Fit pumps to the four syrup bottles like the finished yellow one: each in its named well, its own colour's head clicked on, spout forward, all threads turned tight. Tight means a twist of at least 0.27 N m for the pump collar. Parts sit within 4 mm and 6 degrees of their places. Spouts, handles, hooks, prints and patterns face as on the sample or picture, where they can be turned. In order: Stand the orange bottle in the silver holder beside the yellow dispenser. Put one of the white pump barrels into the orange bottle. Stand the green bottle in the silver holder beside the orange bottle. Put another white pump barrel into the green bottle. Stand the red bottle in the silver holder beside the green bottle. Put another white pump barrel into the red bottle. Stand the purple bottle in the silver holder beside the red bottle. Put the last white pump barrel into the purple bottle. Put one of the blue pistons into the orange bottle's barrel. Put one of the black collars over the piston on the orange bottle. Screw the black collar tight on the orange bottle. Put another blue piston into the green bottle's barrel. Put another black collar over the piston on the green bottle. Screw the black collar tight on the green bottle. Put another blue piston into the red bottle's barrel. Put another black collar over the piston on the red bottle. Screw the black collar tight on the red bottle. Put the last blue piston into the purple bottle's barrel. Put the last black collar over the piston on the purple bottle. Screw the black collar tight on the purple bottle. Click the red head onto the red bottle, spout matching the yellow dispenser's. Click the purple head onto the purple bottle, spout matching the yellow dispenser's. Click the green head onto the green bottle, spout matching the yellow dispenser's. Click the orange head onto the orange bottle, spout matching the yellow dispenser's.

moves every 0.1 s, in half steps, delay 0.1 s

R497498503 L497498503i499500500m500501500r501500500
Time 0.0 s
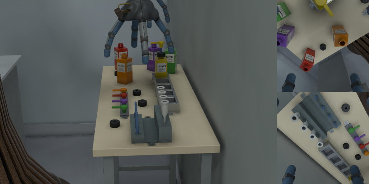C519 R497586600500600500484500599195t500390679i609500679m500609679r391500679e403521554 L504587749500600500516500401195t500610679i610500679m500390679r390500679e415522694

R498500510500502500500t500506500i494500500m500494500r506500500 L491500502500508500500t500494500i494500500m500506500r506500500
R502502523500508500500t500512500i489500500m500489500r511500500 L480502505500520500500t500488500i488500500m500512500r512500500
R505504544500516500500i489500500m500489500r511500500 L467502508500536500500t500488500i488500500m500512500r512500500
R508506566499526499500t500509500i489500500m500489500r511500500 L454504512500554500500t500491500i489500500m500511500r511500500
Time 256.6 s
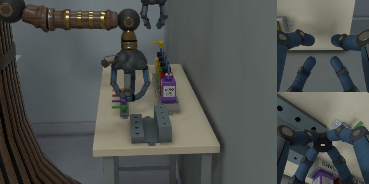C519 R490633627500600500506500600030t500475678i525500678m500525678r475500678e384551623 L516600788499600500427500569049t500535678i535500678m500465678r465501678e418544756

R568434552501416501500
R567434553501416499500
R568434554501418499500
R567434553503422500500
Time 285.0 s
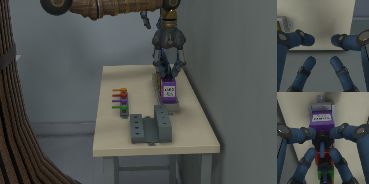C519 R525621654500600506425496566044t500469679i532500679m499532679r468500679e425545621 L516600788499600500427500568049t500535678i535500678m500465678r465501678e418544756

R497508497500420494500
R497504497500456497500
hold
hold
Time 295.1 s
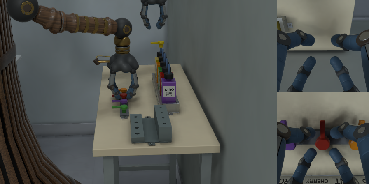C519 R479652677500600500568500573046t500467679i533500679m500533678r467500678e395551625 L516600788499600500427500568049t500535678i535500678m500465678r465501678e418544756

Rt500504500i496500500
Rt500504500i495500500r503500500
Rt500504500i495500500m500496500r504500500
Rt500504500
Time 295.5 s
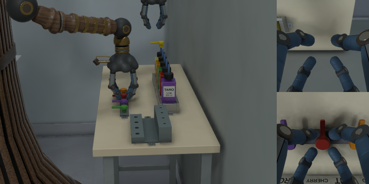C519 R479652677501600500568500573038t500472679i528500679m500529678r470500678e394551624 L516600788499600500427500569049t500535678i535500678m500465678r465501678e418544756

Rt500504500i495500500m500496500r504500500
Rt500504500i495500500m500496500r504500500
Rt500504500i495500500m500496500
Rt500504500i495500500m500496500r504500500
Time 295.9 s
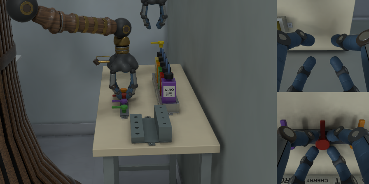C519 R479652677501600500568500573027t500477679i523500679m500524679r475500678e394551624 L516600788499600500427500568049t500535678i535500678m500465678r465501678e418544756

Rt500499500i500500499m500496500r504500500
Rt500501500i498500499m500499500r500499500
Rt500512493i482500490m500484491r515500491
Rt500522487i469500481m500472482r528500482
Rt500523486i468500479m500469480r530500481
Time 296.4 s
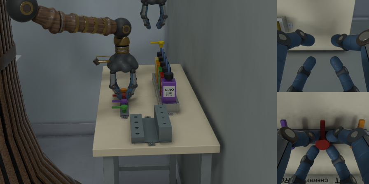C519 R479652677501600500568500573025t500478679i522500679m500523679r477500678e394551624 L516600788499600500427500568049t500535678i535500678m500465678r465501678e418544756

Rt500521487i469500480m500470481
R499496499
R500486497t500520488
R500472497
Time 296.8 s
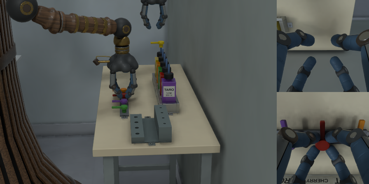C519 R479652677501600500568500573023t500480678i520500678m500522678r478500677e394551624 L516600788499600500427500569049t500535678i535500678m500465678r465501678e418544756

R510456496t500522487i468500479m500469479r531501480
R521442497t500521487i469500480m500469480r530501481
R540432496t500523486i466500477m499467477r533501478
R555426496t500526483i463500473m499463473r536500474
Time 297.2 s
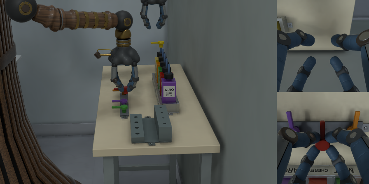C519 R483641677501600500568499573022t500480678i520500678m500522678r478500677e395551624 L516600788499600500427500569049t500535678i535500678m500465678r465501678e418544756

R565426495t500528481i459501469m499460470r540500471
R567428493
R568426495t500526483i462501473m500462473r537501474
R565426495t500521488i469500480m500469480r530501481
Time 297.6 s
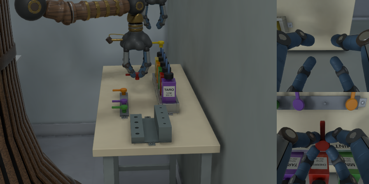C519 R498625676501600500568499573022t500480677i519500678m500522678r478500677e406549628 L516600788499600500427500569049t500535678i535500678m500465678r465501678e418544756

R565428495t500520488i471500481m500470481r529501482
R568430495
R567434493m499470481
R561442493
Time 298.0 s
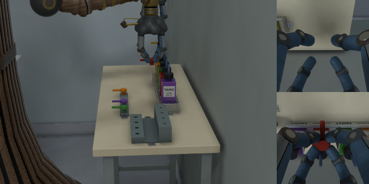C519 R513609675501600500568500573022t500480678i520499678m500522678r478500677e419546633 L516600788499600500427500568049t500535678i535500678m500465678r465501678e418544756

R553456496
R543474496
R523496495
R506512497
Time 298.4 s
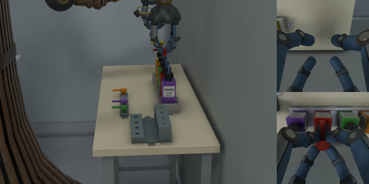C519 R523602675500600500568500573022t500480678i520499678m500522678r478500677e427543635 L516600788499600500427500569049t500535678i535500678m500465678r465501678e418545756

R497510497
hold
hold
R499500499
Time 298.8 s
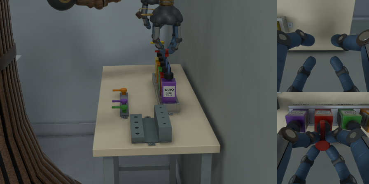C519 R524604674500600500568500573022t500480678i520499678m500522678r478500677e427543635 L516600788499600500427500569049t500535678i535500678m500465678r465501678e418545756

hold
R500502500
R499506501
R497508500501502499500
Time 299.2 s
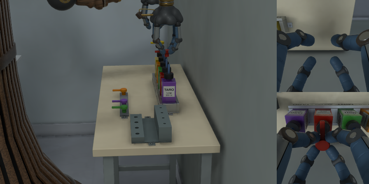C519 R525604675501600500568500573022t500480678i520499678m500522678r478500677e427543635 L516600788499600500427500568049t500535678i535500678m500465678r465501678e418545756

R497508500
R499508499
R499508499
R497508497
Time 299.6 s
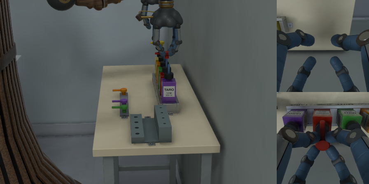C519 R524606675501600500569499573022t500480678i520499678m500522678r478500677e427543635 L516600788499600500427500568049t500535678i535500678m500465678r465501678e418545756

R497508497i471501481
R497512497t500523486i467501478m499466477r533501478
R497514497t500526483i463501474m499463473r537501474
R497516497t500528481i460501470m499459470r540501471
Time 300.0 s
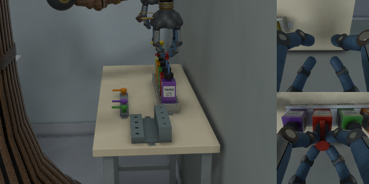C519 R525608675501600500569499572022t500480678i520500678m500522678r478500677e427543635 L516600788499600500427500569049t500535678i535500678m500465678r465501678e418544756

R497516497
R497518497
R497522497
R497524497t500528481i459500469m500460470r540500471
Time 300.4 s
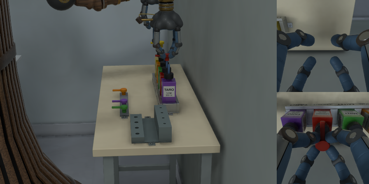C519 R525609675501600500569499572022t500480677i519500678m500522677r478500677e427543635 L516600788499600500427500569049t500535678i535500678m500465678r465501678e418544756

R497526497
R496530496
R497528497
hold
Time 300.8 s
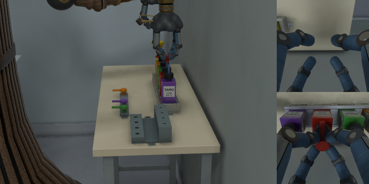C519 R525610675502600500569499572022t500481677i519499677m500522677r478500677e427543635 L516600788499600500427500569049t500535678i535500678m500465678r465501678e418544756

R494526497
hold
hold
R494518497t500523486i465501476m500466477r534500478
R493510495499500501500t500518489i472501482m500473483r527500484
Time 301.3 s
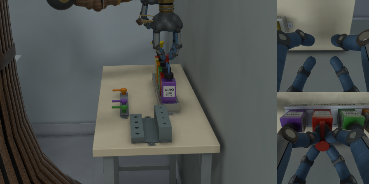C519 R525610675502600500569499572021t500481677i519499677m500522677r478500677e428543635 L516600788499600500427500569049t500535678i535500678m500465678r465501678e418544756

R493506495t500515492i476501486m500477487r523500488
R494500497500500503500t500513493i479500488m500480489r520500489
Rt500512494i481500490m500482490r518500491
R494502497t500511495i483501491m500484492r516500492
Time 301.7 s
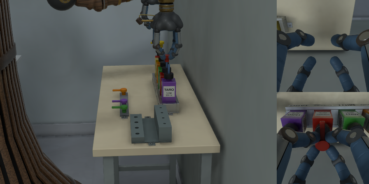C519 R525610675500600500569500572023t500480678i520499678m500522678r477500678e427543635 L516600788499600500427500568049t500535678i535500678m500465678r465501678e418545756

Rt500510495i484501492m500485493r515500493
Ri485501492m500486493r514500493
R499498499t500510495
Rm500486493
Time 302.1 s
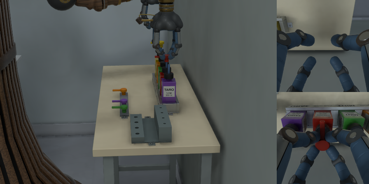C519 R524609675500600500569500572024t500479678i520499678m500522678r477500678e427543635 L516600788499600500427500568049t500535678i535500678m500465678r465501678e418545756

hold
Ri485500492
Rt500508495i487500493m500488494r512500494
R496502496t500503499i495500498m500495498r505500498
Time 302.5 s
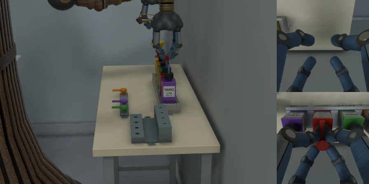C519 R524609675500600500569500572024t500479678i520499678m500523678r477500678e427543635 L516600788499600500427500569049t500535678i535500678m500465678r465501678e418545756

Rt500499500i501500500m500501500r499500500
Rt500499500
R497504497t500498500i502500500m500502500r498500500
Rt500498500i502500500m500502500r498500500
Rt500495500i505500500m500505500r495500500
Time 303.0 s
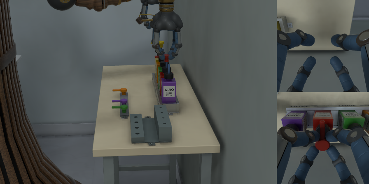C519 R524610675500600500569500572027t500477679i522499679m500524678r475500678e427543635 L516600788499600500427500568049t500535678i535500678m500465678r465501678e418544756

Rt500493500i509500500m500508500r492500500
Rm500506500r495500500
Rt500496500i505501500m500503500
hold
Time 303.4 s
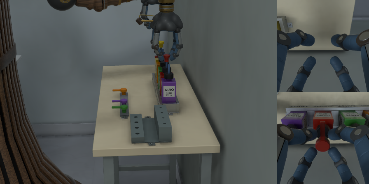C519 R524610675500600500569500572040t500471679i529499679m500531678r469500678e427543635 L516600788499600500427500569049t500535678i535500678m500465678r465501678e418545756

hold
R497496497
hold
R499494499
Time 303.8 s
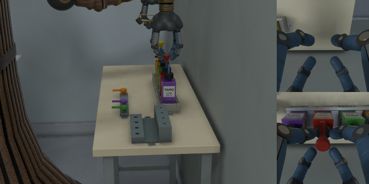C519 R524610675500600500569500572043t500469679i531500679m500531678r469500678e427543635 L516600788499600500427500568049t500535678i535500678m500465678r465501678e418545756

R499486499
R496474498
R492462497
R486456494
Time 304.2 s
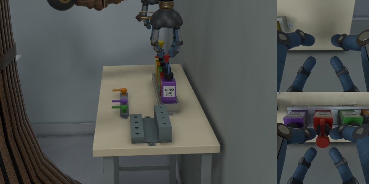C519 R524605675500600500569500572043t500469679i531500679m500531678r469500678e427543635 L516600788499600500427500569049t500535678i535500678m500465678r465501678e418545756

R463468485
R436490477
R417506470
R405514467
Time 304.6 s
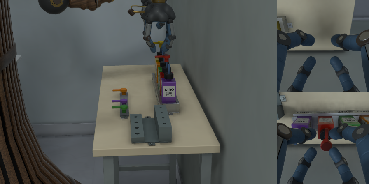C519 R514601671500600500569500572043t500469679i531500679m500531678r469500678e420545632 L516600788499600500427500569049t500535678i535500678m500465678r465501678e418545756

R401520465500498500500
R403526464
R410540469
R418552472
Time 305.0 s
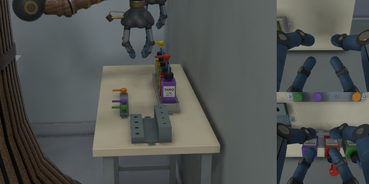C519 R491607664501600500568499573043t500469679i531500679m500531678r469500678e395551623 L516600788499600500427500568049t500535678i535500678m500465678r465501678e418544756

R435570475
R454586482
R474594489
R486594494
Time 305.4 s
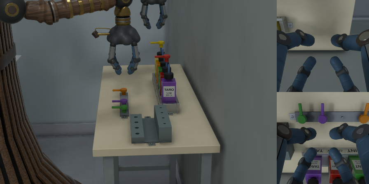C519 R480625660500600500568500573043t500469679i531500679m500531678r469500678e384551619 L516600788499600500427500568049t500535678i535500678m500465678r465501678e418544756

R494582497
R499566499
R499544499
R497528500
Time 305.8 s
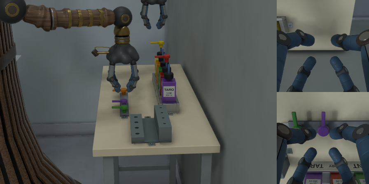C519 R480640660500600500568500573043t500469679i531500679m500531678r469500678e385551620 L516600788499600500427500569049t500535678i535500678m500465678r465501678e418544756

R496514498
R497504497
hold
hold
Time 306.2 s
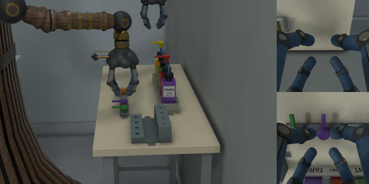C519 R480642660500600500568500573043t500469679i531500679m500531678r469500678e385551620 L516600788499600500427500569049t500535678i535500678m500465678r465501678e418544756

R500510500500498500500
R501522501
R500532500
R499536499
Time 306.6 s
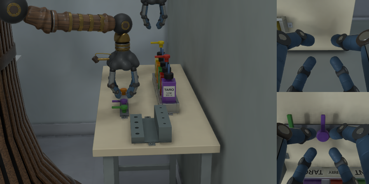C519 R480646660500600500568500574043t500469679i531500679m500531678r469500678e387551620 L516600788499600500427500568049t500535678i535500678m500465678r465501678e418544756

R497530500501500501500
R497520500
R499510499
hold
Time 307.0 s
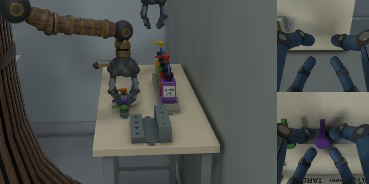C519 R480652660499600500568501574043t500469679i531500679m500531678r469500678e389551621 L516600788499600500427500569049t500535678i535500678m500465678r465501678e418544756

hold
hold
R497498497500500497500t500502500i498500500m500498500r501500500
Rt500505500i496500500m500496500r503500500
Ri496500500
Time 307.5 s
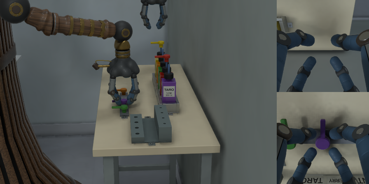C519 R480652660500600500568500574039t500471679i529500679m500530678r469500678e388551621 L516600788499600500427500569049t500535678i535500678m500465678r465501678e418544756

Rt500505500i495500500m500496500r503500500
Rt500505500i495500500m500496500r504500500
Ri495500500m500496500
Rt500505500i495500500m500496500r504500500
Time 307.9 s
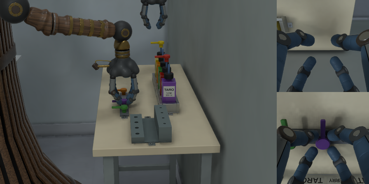C519 R480652660500600500568500574030t500476679i525500679m500526678r473500678e388551621 L516600788499600500427500568049t500535678i535500678m500465678r465501678e418544756

Rt500505500i495500500m500496500r504500500
Rt500499500i500500499m499500500
Rm500501500r504500501
Rt500503499i497500499m500498499r500501500
